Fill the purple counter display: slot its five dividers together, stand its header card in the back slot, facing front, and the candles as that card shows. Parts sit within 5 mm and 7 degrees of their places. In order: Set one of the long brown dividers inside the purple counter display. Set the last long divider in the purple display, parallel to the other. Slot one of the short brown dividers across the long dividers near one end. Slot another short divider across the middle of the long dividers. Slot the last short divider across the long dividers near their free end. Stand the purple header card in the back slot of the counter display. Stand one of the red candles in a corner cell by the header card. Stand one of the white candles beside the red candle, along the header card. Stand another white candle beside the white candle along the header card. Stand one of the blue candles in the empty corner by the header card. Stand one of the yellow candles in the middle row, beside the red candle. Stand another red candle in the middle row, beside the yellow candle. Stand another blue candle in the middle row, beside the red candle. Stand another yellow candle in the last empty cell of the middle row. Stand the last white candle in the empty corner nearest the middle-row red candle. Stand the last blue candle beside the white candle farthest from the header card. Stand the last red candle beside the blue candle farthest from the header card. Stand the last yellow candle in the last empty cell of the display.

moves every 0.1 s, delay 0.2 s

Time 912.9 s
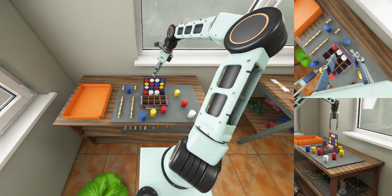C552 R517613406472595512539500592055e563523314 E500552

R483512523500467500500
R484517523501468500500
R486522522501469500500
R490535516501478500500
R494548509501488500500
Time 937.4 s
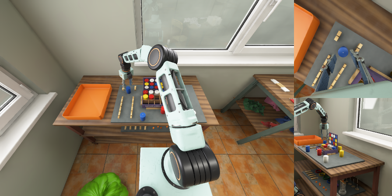C552 R457655410491599510571499571055e514552339 E500552

R500513500
R500511500500500500484
R500508500
R500505500
hold
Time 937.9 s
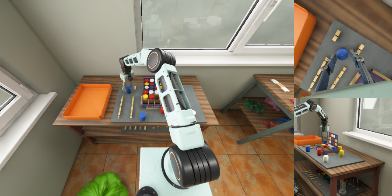C552 R457661411491599510571500571046e513556341 E500552

R500502500
hold
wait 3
R500484500
R501467498
R508459490
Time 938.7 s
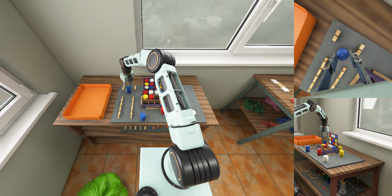C552 R457659410491599510571499571042e514554340 E500552

R517464480
R528474472
R536484468
R542489473e533469481
R546489478e534474481
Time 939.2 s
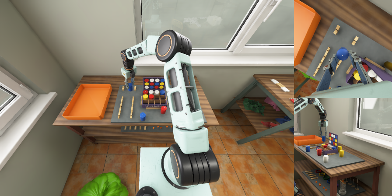C552 R468643399490599511571499571042e524534331 E500552

R548489484
R549489488
R550490490
R549490490
R549490490
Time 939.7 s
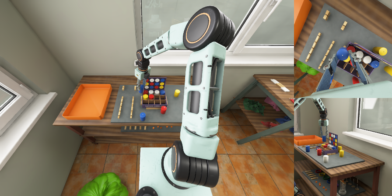C552 R495637390490599511571499571042e541522319 E500552

R550490490
R547495491
R540502492
R527513495
R514522497
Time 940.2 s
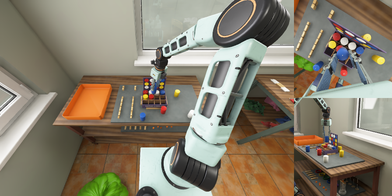C552 R520634385490599510571500571042e553516309 E500552

R506527499e506511511
R501524500e504511512
R500516500
hold
R500500500
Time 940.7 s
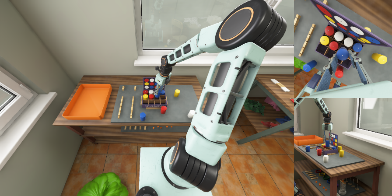C552 R524646384491599510571500571042e556521314 E500552

hold
hold
R499504500
R499509500
R500512500
R501514500
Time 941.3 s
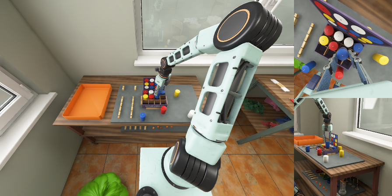C552 R523648384491599510571499571042e555522315 E500552

R500520500
R500524500
R500522500
R500516499
R500509499
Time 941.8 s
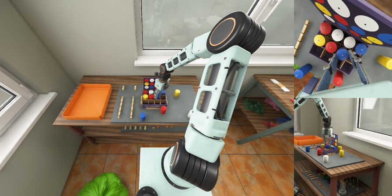C552 R524658384491599510571500571042e555527321 E500552

hold
hold
R501502500500500500510
R500502500500500500507
hold
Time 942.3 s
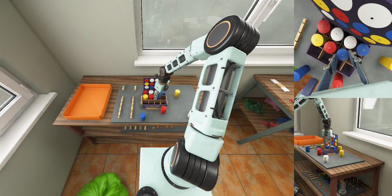C552 R524660384490599510570499571045e555528322 E500552

R500499500
R501489500
R501472501
R512469504500492500505
R531482510500479501500
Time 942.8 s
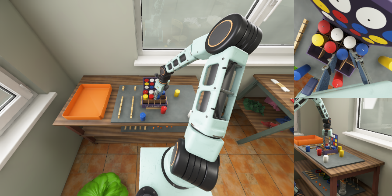C552 R524655384491599510570499571050e555525319 E500552

R545495514499470502500
R548499515499468501500
R545499516500467501500
R540499517501467501500
R531500519500467501500
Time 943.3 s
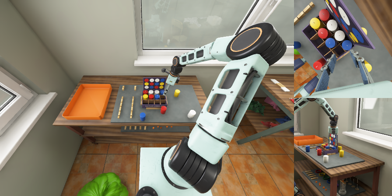C552 R543650390486599504532501595055e571531317 E500552

R517499521500467501500
R503500524501467501500
R490499528501467501500
R477499530500468500500
R467499532501467500500
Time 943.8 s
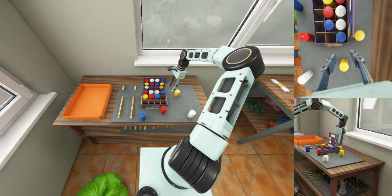C552 R552649403484598493465501594055e578551326 E500552

R464499531501469500500
R467499528501472500500
R476504520501480500500
R488511511501490500500
R497512505501496500500
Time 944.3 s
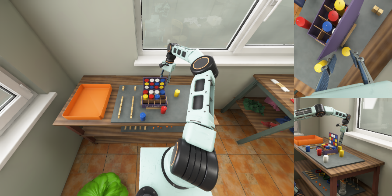C552 R537649417489598485423501563055e559566342 E500552

hold
R500501500
hold
hold
hold
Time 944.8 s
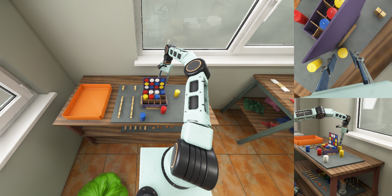C552 R535652419489598486420500561055e557569343 E500552

R501508500
R501516500
R501520500
R500517500500500500484
R500512500
R500506500
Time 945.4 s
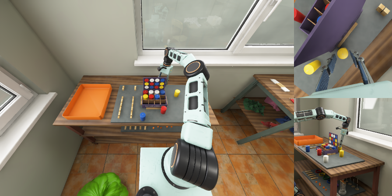C552 R536659419489598486421500561055e557573344 E500552

hold
hold
R501483500e504494498
R503466499500503500500
R513458494500512500500
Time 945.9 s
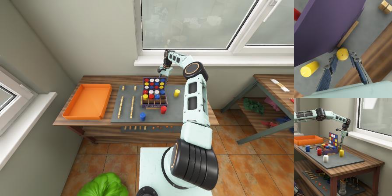C552 R536661418489598485420500561042e558573344 E500552

R524464488500521501500
R533474484500527501500
R534484481499531501500
R528490480499532501500
R522490480499532500500
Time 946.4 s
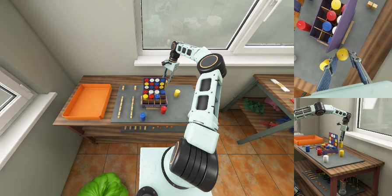C552 R545643414486598490440499580042e569559336 E500552

R513490478499532500500
R504490477500532500500e511468471
R494490476500532500500
R486489475499532500500
R477489474499533500500
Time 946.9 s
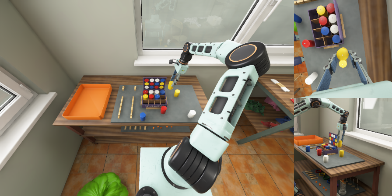C552 R554638401482598502504498600042e580538316 E500552

R472490474499533501500
R471494474499531501500
R475501477499527500500
R481512483499519500500
R489521490500511500500
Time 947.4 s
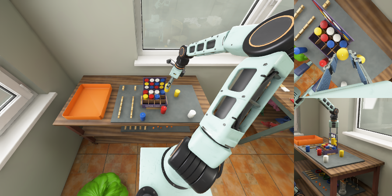C552 R542633389485598511555499584042e570521307 E500552

R496527496500505501500
R499525499
R500515500
R500506500
hold
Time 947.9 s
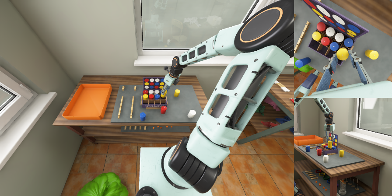C552 R537645383487598514571500571042e565521309 E500552

hold
hold
hold
R500502500
R500506500
R500510500
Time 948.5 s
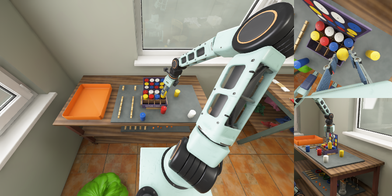C552 R537646384487598514571499571042e565521310 E500552

R500514499
R500520499
R500524500e503512514
R500522500e502512513
R500517500e500509509
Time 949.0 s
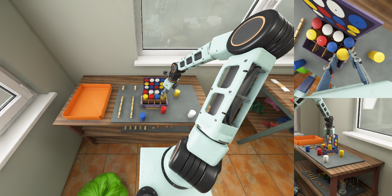C552 R537654384487598514571499571042e565524313 E500552

R500509499e499505505
Re500501501
hold
R500500500
R500500500500500499510
R500500500500500499507
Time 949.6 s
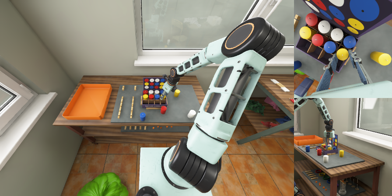C552 R537660384487598514571499571042e566528317 E500552

hold
hold
R501498500
R504486497
R509475492499500500505
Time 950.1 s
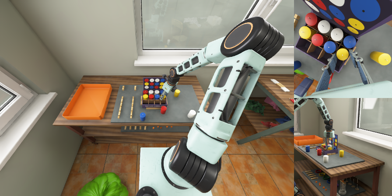C552 R537660383487598514571499571050e565527317 E500552

R521480481
R533491472
R538496469499500500500
R538497468
R539497469499500499500
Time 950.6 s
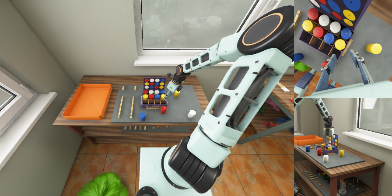C552 R548652374488598514571499571055e571520303 E500552

R540497470499500499500
R541497471498500499500
R541497472e516498473
R543496474499500499500e516499472
R543497475499500499500
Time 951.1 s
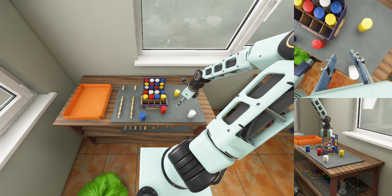C552 R569650357489599512571499571055e580517288 E500552

R537498479
R530500483499500499500
R519506489
R508511495
R502509499
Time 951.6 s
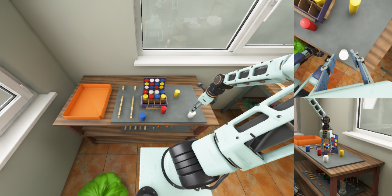C552 R589649345490599511570499571055e585518278 E500552

R500504500
hold
hold
hold
R499506498
R498511496
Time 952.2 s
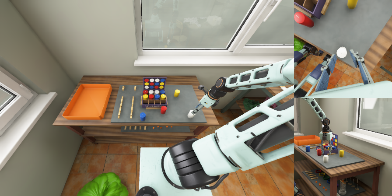C552 R590653344491599510570499571055e586519279 E500552

R498513497
R499513498
R500513499
R500512500500500500484
R500508500
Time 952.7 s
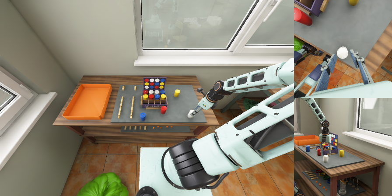C552 R589658343490599510570499571055e588521281 E500552

R500504500
hold
R500501500
hold
hold
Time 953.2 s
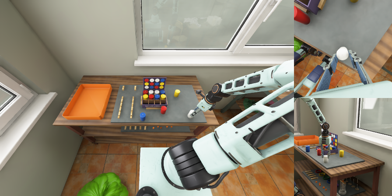C552 R589661343490599510570499571042e590523283 E500552

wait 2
R498483501
R494465502
R481460505
R467466509
R456477513
R451486514
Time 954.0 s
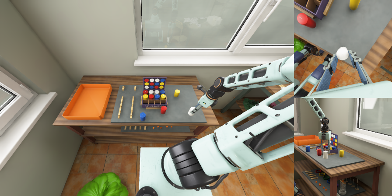C552 R584648345491599510571499571042e579513279 E500552

R450491515
R449492515e482495513
R449492515e483496514
R448492515e481497515
R449491515e480498515
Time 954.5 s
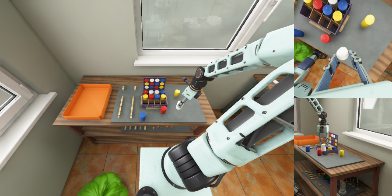C552 R557641353491599510571499571042e567509286 E500552

R449491515e481499515
R449492515e482501516
R449492515e482503517
R448491515
R449492515
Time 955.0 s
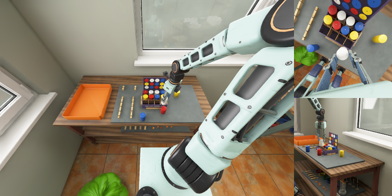C552 R531637361491599510571499571042e558508292 E500552

R451497515500500500500
R454502513
R466512510
R480521506
R491526503
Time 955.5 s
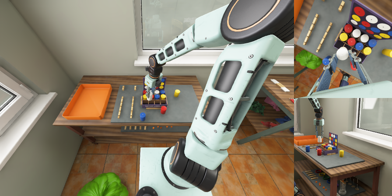C552 R504634369492599510571499571042e547511304 E500552

R497525501
R499516499
R500505500
R501500500
hold
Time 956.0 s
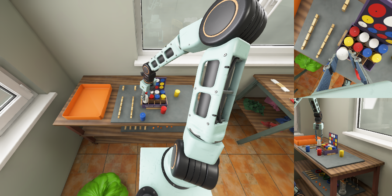C552 R498646371491599510571499571042e543517313 E500552

hold
hold
R500503500
R500507500
R499511501
R499514500
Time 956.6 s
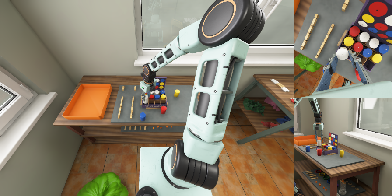C552 R498648371491599510571499571042e543518314 E500552

R500520500
R501524500
R500522500
R500516500e499509510
R500508499
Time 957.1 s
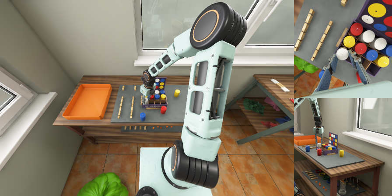C552 R498659371491599510570499571042e541523320 E500552

R500502500
hold
hold
R500501500500500500510
R500501500500500500507
hold
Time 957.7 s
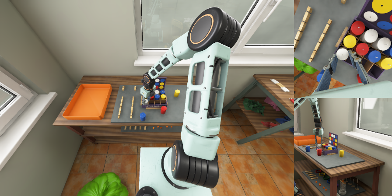C552 R498661371491599510571499571042e541524322 E500552

hold
R500491499
R500474499
R499469487500500500505
R497479467
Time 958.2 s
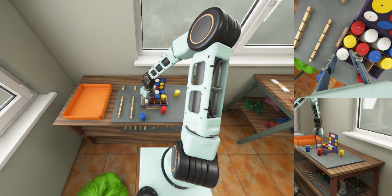C552 R498659371491599510571499571050e541523321 E500552

R494491452
R493496448
R493497452
R494498458
R496503469
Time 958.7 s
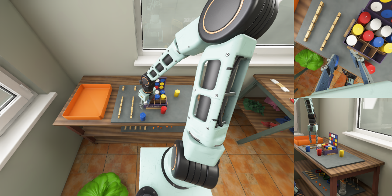C552 R496650353491599511571499571055e539511306 E500552

R498510484
R499512494
R499508498
hold
hold
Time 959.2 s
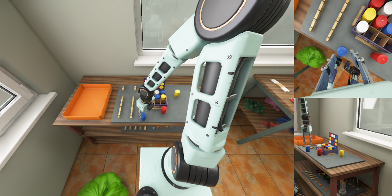C552 R494653339491599510570499571055e533508301 E500552

hold
hold
R498505500
R496511501
R497513501
R499512500
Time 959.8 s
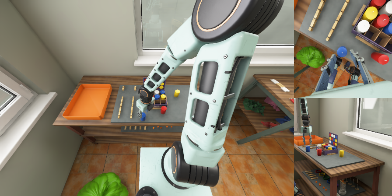C552 R493655339491599510570499571054e531510304 E500552

R501512499
R501512500500500500484
R500508500
R500504500
R500502500
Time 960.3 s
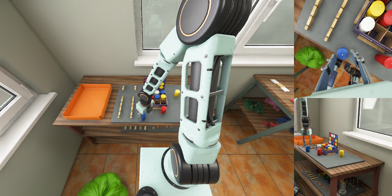C552 R493661339491599510570500571049e527513308 E500552

hold
hold
R503484503
R508468507
R520466518
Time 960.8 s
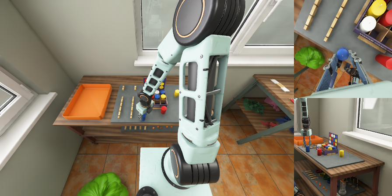C552 R493661339491599510570499571042e526512308 E500552

R530474530
R530479539e536504498
R525480543e530507503
R519480545e520508508
R512484543
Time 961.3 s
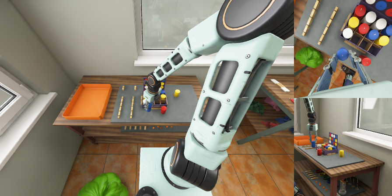C552 R505645353491599510570500571042e545509301 E500552

R508493534
R504505522
R501512510
R501516503
R500511500
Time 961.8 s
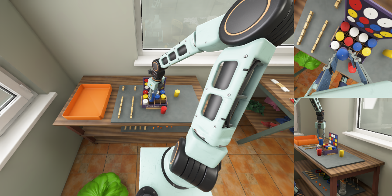C552 R511643371491599510571500571042e552516309 E500552

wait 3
R500500500
hold
hold
R499504500
R499508499
